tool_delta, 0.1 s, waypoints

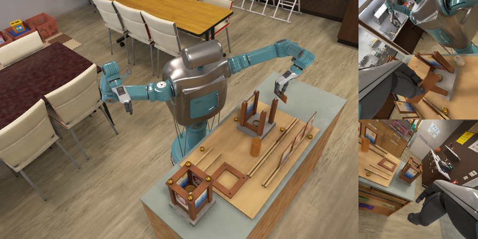R -347 946 985, 0 100 0, 42 0 -91, 20, tips 15 22 124, 15 71 126, 7 43 74. L 465 1038 1132, 3 99 -10, 95 0 32, 0, tips 15 -40 125, 21 -55 125, 3 -55 126. Base. Camera 2101, -7 73 68, 100 10 0

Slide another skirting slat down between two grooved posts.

R500500500500500500501t500500500i501500500m499500499 L514477484499500483500t501486495i500508497m501505498 B500500500
